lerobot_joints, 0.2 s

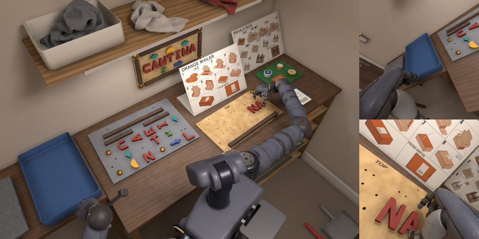R joints 83 107 -89 63 117 -56 -39, 305 -783 46, -1 1 -100, 98 -22 -1, 33, tips 14 13 124, 15 78 126, 6 44 66, -10 42 58, -21 40 53. L joints 116 82 -68 135 97 -99 53, 360 300 253, 0 0 -100, -100 0 0, 96, tips 15 12 123, 21 -106 124, 4 -106 125, -13 -107 122, -28 -104 102. Torso joints 573. Base. Camera -139 368 1246, 45 -46 -76, -74 -67 -3
{"right_j1.pos": 82.8, "right_j2.pos": 107.0, "right_j3.pos": -89.0, "right_j4.pos": 63.1, "right_j5.pos": 116.8, "right_j6.pos": -55.6, "right_j7.pos": -39.1, "right_grip.pos": 34, "right_thumb_x.pos": 14.4, "right_thumb_y.pos": 13.4, "right_thumb_z.pos": 124.3, "right_index_x.pos": 15.4, "right_index_y.pos": 78.4, "right_index_z.pos": 125.6, "right_middle_x.pos": 6.4, "right_middle_y.pos": 43.7, "right_middle_z.pos": 66.4, "right_ring_x.pos": -10.3, "right_ring_y.pos": 41.6, "right_ring_z.pos": 58.4, "right_little_x.pos": -21.4, "right_little_y.pos": 39.8, "right_little_z.pos": 52.8, "left_j1.pos": 115.9, "left_j2.pos": 81.7, "left_j3.pos": -68.3, "left_j4.pos": 134.7, "left_j5.pos": 96.6, "left_j6.pos": -98.6, "left_j7.pos": 53.1, "left_grip.pos": 100, "left_thumb_x.pos": 15.1, "left_thumb_y.pos": 12.0, "left_thumb_z.pos": 123.1, "left_index_x.pos": 21.1, "left_index_y.pos": -105.7, "left_index_z.pos": 124.2, "left_middle_x.pos": 4.0, "left_middle_y.pos": -106.2, "left_middle_z.pos": 125.3, "left_ring_x.pos": -12.5, "left_ring_y.pos": -106.9, "left_ring_z.pos": 121.6, "left_little_x.pos": -28.1, "left_little_y.pos": -104.4, "left_little_z.pos": 102.2, "t1.pos": 573.0, "forward.pos": 0.0, "left.pos": 0.0, "turn_left.pos": 0.0}

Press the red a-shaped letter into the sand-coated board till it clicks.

{"right_j1.pos": 83.0, "right_j2.pos": 105.2, "right_j3.pos": -89.1, "right_j4.pos": 60.8, "right_j5.pos": 117.5, "right_j6.pos": -56.0, "right_j7.pos": -39.6, "right_grip.pos": 34, "right_thumb_x.pos": 15.3, "right_thumb_y.pos": 14.1, "right_thumb_z.pos": 124.3, "right_index_x.pos": 15.4, "right_index_y.pos": 79.2, "right_index_z.pos": 125.6, "right_middle_x.pos": 6.4, "right_middle_y.pos": 43.7, "right_middle_z.pos": 72.4, "right_ring_x.pos": -10.3, "right_ring_y.pos": 41.6, "right_ring_z.pos": 62.4, "right_little_x.pos": -21.4, "right_little_y.pos": 38.8, "right_little_z.pos": 55.8, "left_j1.pos": 115.9, "left_j2.pos": 81.7, "left_j3.pos": -68.4, "left_j4.pos": 134.6, "left_j5.pos": 96.6, "left_j6.pos": -98.6, "left_j7.pos": 53.1, "left_grip.pos": 100, "left_thumb_x.pos": 15.1, "left_thumb_y.pos": 12.0, "left_thumb_z.pos": 123.1, "left_index_x.pos": 21.1, "left_index_y.pos": -105.7, "left_index_z.pos": 124.2, "left_middle_x.pos": 4.0, "left_middle_y.pos": -106.2, "left_middle_z.pos": 125.3, "left_ring_x.pos": -12.5, "left_ring_y.pos": -106.9, "left_ring_z.pos": 121.6, "left_little_x.pos": -28.1, "left_little_y.pos": -104.4, "left_little_z.pos": 102.2, "t1.pos": 573.0, "forward.pos": 0.0, "left.pos": 0.0, "turn_left.pos": 0.0}
